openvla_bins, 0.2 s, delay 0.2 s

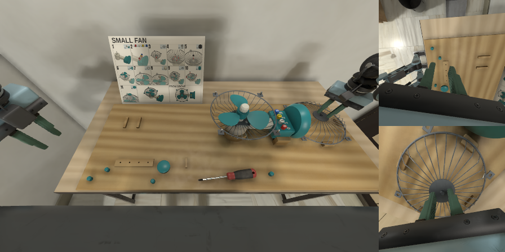R 569 -57 566, -1 57 82, -72 -58 39, 26. L -353 30 336, 0 58 82, 30 -78 55, 29. Base. Head 0 55. Camera 518, 0 -58 -82

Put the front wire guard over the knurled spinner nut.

128 128 128 128 128 128 59 128 128 128 128 128 128 68 128 128 128 128 128
